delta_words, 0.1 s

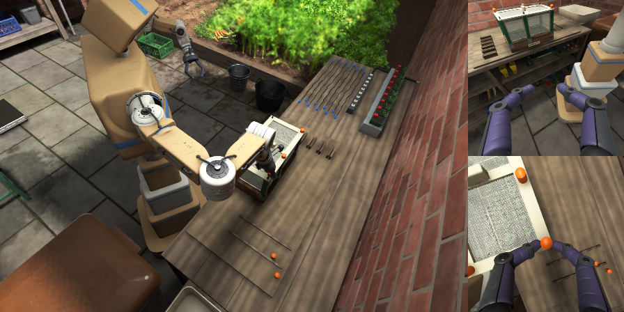R 181 816 548, 29 94 18, 54 0 -84, 14, tips 0 -15 146, 0 16 146. L -184 834 1237, 37 51 -77, -90 0 -43, 38, tips 0 28 146, 0 -27 146. Base. Camera 1073, 3 79 61, 100 -4 0

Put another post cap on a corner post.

R down 2 near 1 tipaway 0 close 14t500505498i500492497 L right 0 tipaway 0 open 1i500500501 B500500500
